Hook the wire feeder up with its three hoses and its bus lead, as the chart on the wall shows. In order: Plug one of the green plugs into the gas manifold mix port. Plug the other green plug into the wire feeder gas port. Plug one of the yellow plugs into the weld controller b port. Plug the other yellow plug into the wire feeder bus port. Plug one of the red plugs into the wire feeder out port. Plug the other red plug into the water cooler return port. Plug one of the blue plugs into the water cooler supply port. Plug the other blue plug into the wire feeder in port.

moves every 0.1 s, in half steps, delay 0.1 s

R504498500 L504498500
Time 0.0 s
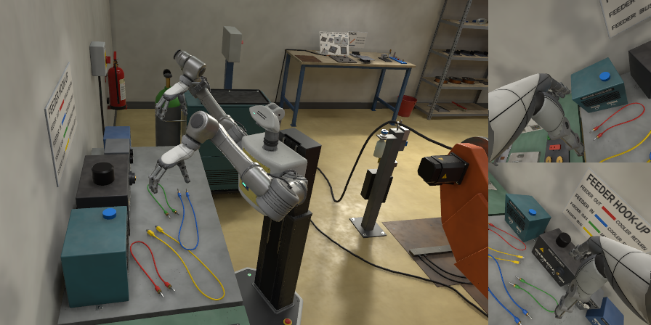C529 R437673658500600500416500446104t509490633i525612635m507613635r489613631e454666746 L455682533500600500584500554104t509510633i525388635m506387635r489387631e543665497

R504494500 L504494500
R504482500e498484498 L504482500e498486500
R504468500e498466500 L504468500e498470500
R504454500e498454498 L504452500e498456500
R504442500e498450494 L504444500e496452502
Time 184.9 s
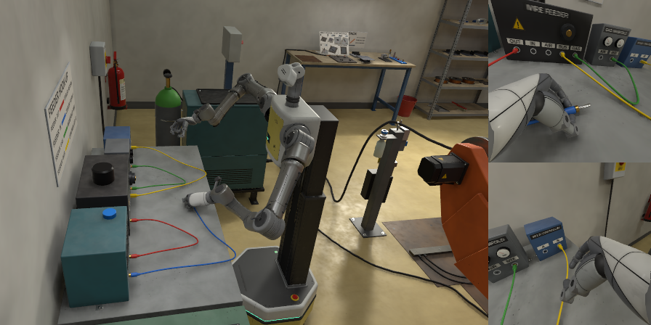C529 R422751767465574443415501553013t516530622i518572623m507546580r489544571e521686841 L460788658474573563594505533004t517464622i519434624m506453580r489456571e549742565

Lt501491497i502510495m500500499r500500499
Lt502481492i504519489m500500497r500500497
Lt503474488i505526484m500500496
L502496498t502480492i504520489r500500497
L502478498t501486495i502515493m500500497r500500497
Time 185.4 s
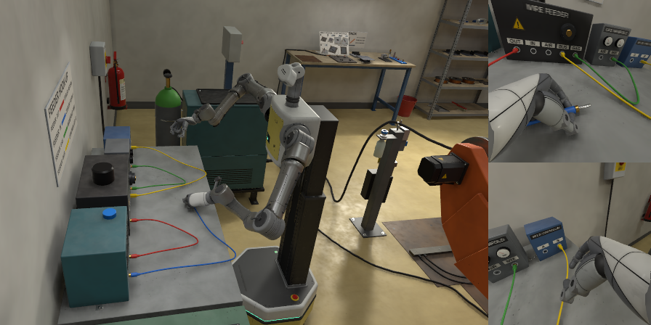C529 R422751767465574443415501553013t516530622i518572623m507546580r489544571e521686841 L460789658474573563594505533001t518462622i519437623m507453577r489456569e549742565

L502456500t501488496i502512495m500500497r500500497
L502444500t501488496m500500497r500499497
L502446498t501488496m500500497r500499497e479468483
L502466498
L502486500t501488496m500500497r500499497
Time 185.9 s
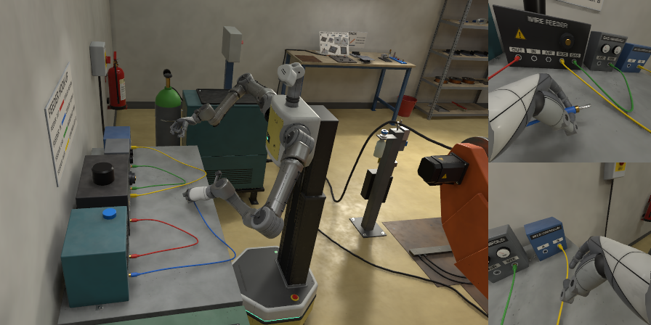C529 R422751767465574443415501553013t516530622i518572623m507546580r489544571e521686841 L460779658473573563594505534001t517463622i519436624m507453572r489455564e546737562

hold
hold
L500484496500498500500t501488496m500499498r500499498
L498470492500494500500
L491446488498490500500
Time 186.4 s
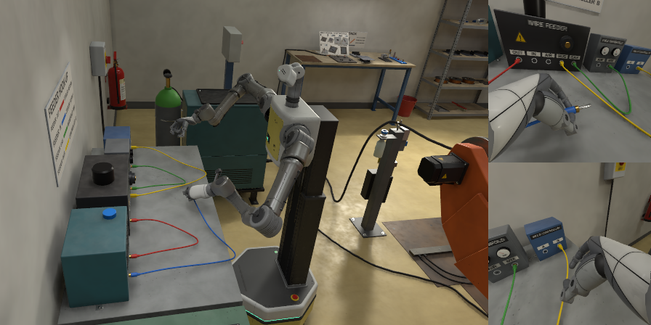C529 R422751767465574443415501553013t516530622i518572623m507546580r489544571e521686841 L460777658473573563594505534002t517463622i519436624m507453569r489454561e545736561

L487428485498484498500e468468494
L483410481498478498500t501487495i502514493m500499500e458458494
L481404477496472498500t501484494i503516492e450458501
L477416473496468496500t502482493i504518490e448468509
L474434471496466494500t502479492i504520489e447480521
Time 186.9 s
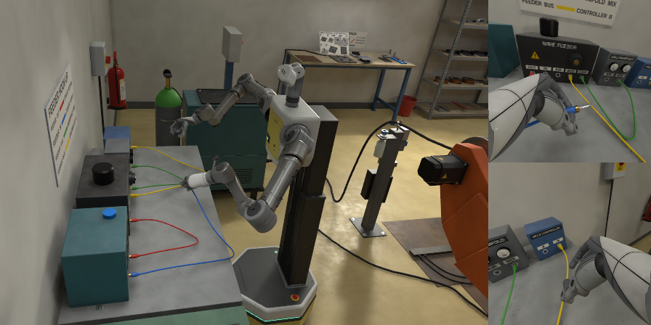C529 R422751767465574443415501553013t516530622i518572623m507546580r489544571e521686841 L455758653464574557587505548002t518463622i519437624m507452568r489453560e538728560

L470458470496462494500t503477490i505522487e451492525
L468478468494460494500t503475489i505524485e452502533
L468492466494458494500t503475489e456508536
L468496468496458494500t502476489e458510538
L466498468496458494500t503476489e458510540
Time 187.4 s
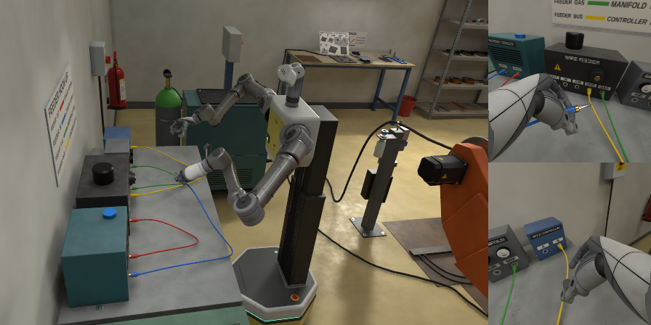C529 R422751767465574443415501553013t516530622i518572623m507546580r489544571e521686841 L446749644451578539565503576001t518462622i519437624m507451568r489453560e525727567

L466498466496458494500t503476489e458510542
L466498466496458494500t503476489e458508542
L466498466498458494500t503476489e460506544
L466498466498458494500t503476490e460506544
L466500466498458494500t503476490e462504546
